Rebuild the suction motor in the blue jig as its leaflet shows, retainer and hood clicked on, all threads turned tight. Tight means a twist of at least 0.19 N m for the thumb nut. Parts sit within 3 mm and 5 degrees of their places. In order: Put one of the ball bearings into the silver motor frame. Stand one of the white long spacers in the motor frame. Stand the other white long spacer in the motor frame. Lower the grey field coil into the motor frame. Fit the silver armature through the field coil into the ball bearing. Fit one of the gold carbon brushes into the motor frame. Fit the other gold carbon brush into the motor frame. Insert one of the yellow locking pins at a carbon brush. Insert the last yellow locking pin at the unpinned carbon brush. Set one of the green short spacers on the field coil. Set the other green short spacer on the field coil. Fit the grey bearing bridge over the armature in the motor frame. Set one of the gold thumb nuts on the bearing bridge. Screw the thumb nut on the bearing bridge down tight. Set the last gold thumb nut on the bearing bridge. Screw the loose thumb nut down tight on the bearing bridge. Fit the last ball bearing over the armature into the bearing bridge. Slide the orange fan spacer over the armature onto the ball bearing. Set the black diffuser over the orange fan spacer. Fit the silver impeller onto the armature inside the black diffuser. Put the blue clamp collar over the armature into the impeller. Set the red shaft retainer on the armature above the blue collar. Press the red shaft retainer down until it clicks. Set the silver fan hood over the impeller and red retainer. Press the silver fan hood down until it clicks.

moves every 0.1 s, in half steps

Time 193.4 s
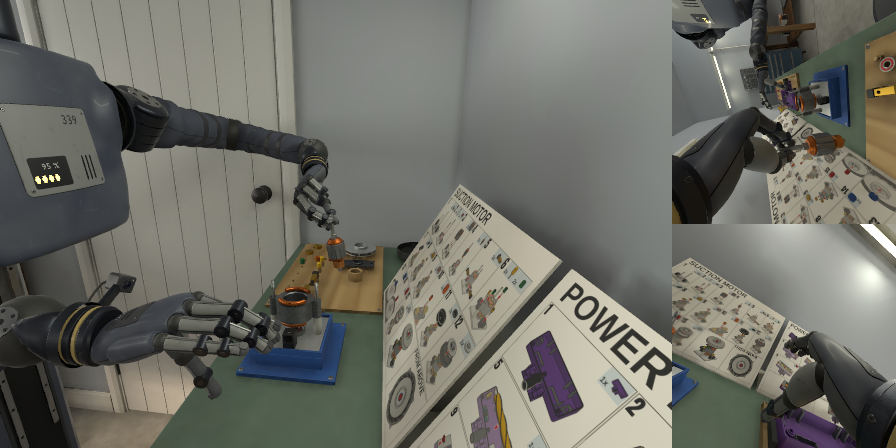C516 R472563331577564502564424489096t515488623i521606624m504606625r487607622l472604602e345569306 L494546416561556444567500574000t515461624i525445626m506447625r490459557l478459551e421505506

L458468408498510499500
L458468408498508499500
L455470408500508500500
L455474408499508502500
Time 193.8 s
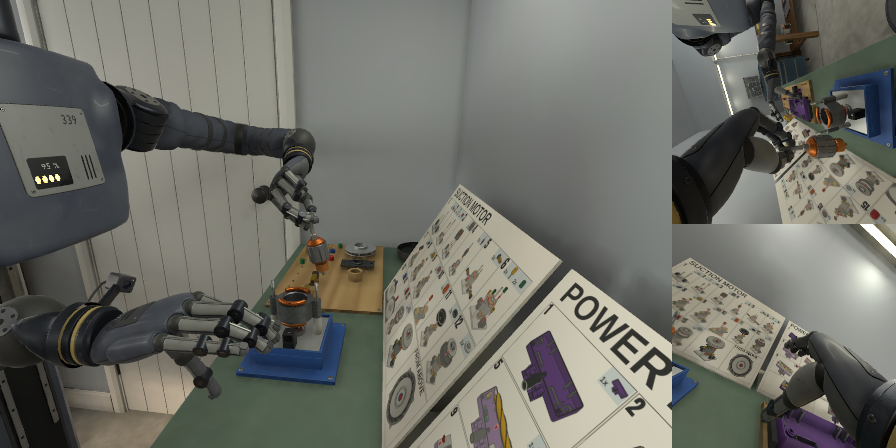C516 R472563331577564502564424489096t515488623i521606624m504606625r487607622l472604602e345569306 L485540396557556441572500569000t515461624i526446626m506448625r490458556l478458551e428508503

L459478414499506502500e551512474
L468490431500504500500e544508476
L478502454e530508481
L487506477498502499500t503485494i495512495m500502498r500499500e513510490
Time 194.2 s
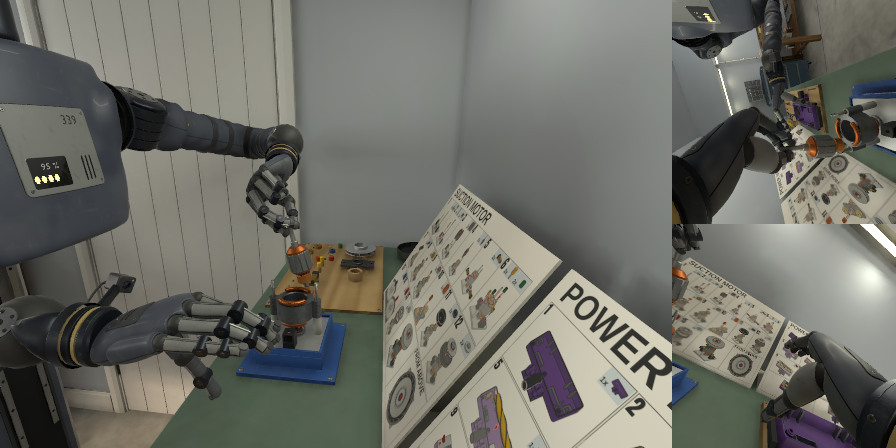C516 R472563331577564502564424489096t515488623i521606624m504606625r487607622l472604602e345569306 L479539383556556439574500568000t515461624i526446626m506449624r490458556l478458551e437511498

Le502504497
hold
hold
L494516501
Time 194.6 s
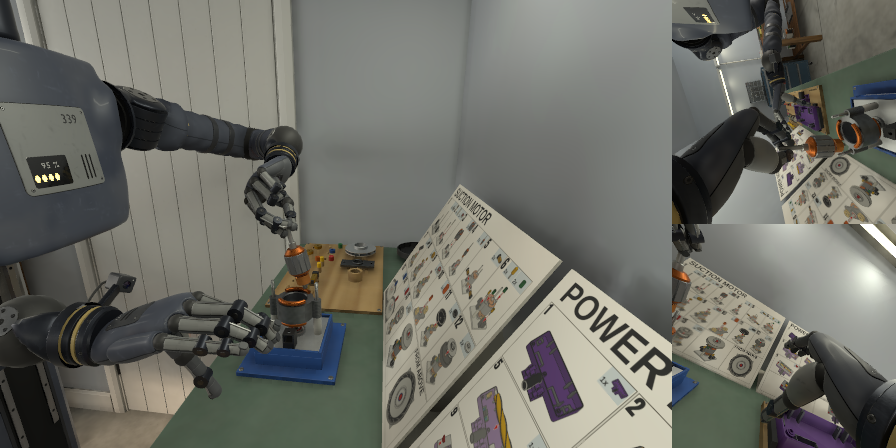C516 R472563331577564502564424489096t515488623i521606624m504606625r487607622l472604602e345568306 L479539383556556438574500567000t515460624i524445626m506448624r490457556l478458551e438511498

L490534500
L486544499t503487495i497514495
L486542499
L490534500
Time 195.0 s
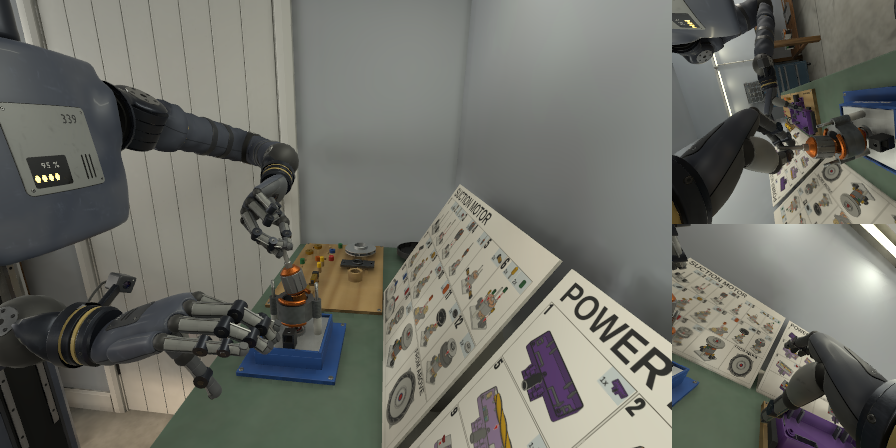C516 R472563331577564502564424489096t515488623i521606624m504606625r487607622l472604602e345568306 L476548382556556438574500567000t515460624i526445627m506448624r490457556l478458551e436514498

L493524499
L497518500
L499514502
L500508500
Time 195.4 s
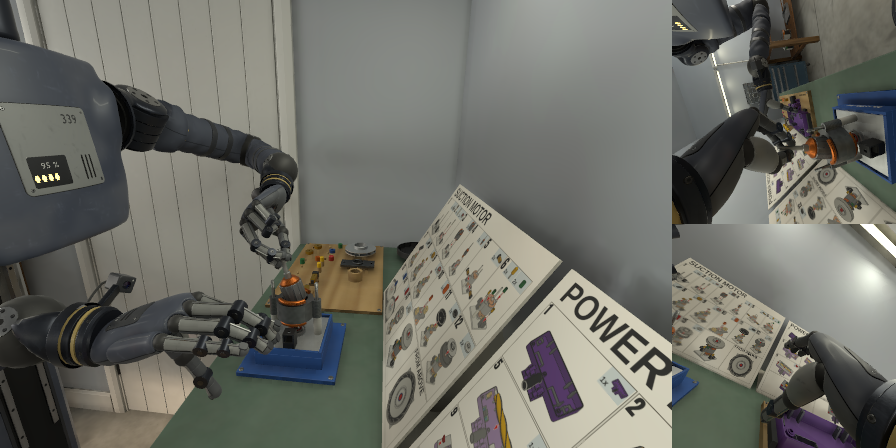C516 R472563331577564502564424489096t515488623i521606624m504606625r487607622l472604602e345568306 L476552382556556438574500567000t515461624i526445627m506448624r490457556l478458551e436516498

hold
Li495514494m499502500
hold
L500498500
